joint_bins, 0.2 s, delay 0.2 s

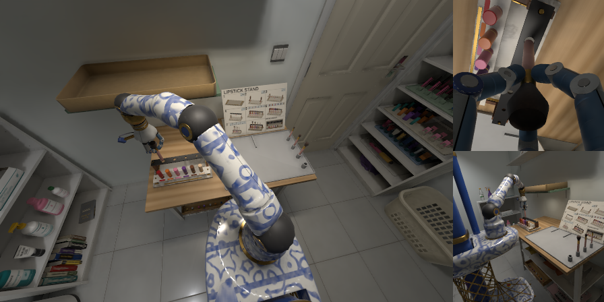R joints -30 49 21 61 -17 73 60, 510 385 197, 0 0 -100, 98 -18 0, 10, tips 0 -12 146, 10 6 146, -13 7 146. Torso joints 506. Base. Head -11 54. Camera 12 137 771, 58 -12 -80, -20 -98 0

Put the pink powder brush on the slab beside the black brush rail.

128 128 128 129 128 128 128 0 128 128 128 128 128 128 128 128 128 128 128 128 128 128 128
